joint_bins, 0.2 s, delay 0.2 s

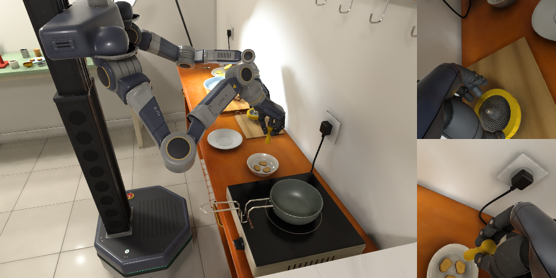R joints 55 61 -71 101 34 -87 46, 543 -273 162, 0 0 -100, 97 -26 0, 5, tips 15 34 124, 24 55 125, 6 54 125, -10 43 56, -22 42 51. L joints 15 62 -58 46 80 -71 -60, 612 55 60, -1 1 -100, -22 98 1, 69, tips 15 -10 125, 21 -101 126, 4 -87 125, -12 -85 122, -28 -86 109. Torso joints 541. Base. Camera 195 -991 688, 15 80 -58, 98 -20 -2

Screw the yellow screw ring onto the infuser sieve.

128 127 127 128 127 128 128 0 128 128 128 128 128 128 128 128 128 128 128 128 128 128 128 125 106 139 159 52 128 226 155 127 128 128 128 132 127 128 132 128 128 134 128 128 134 128 129 128 128 128
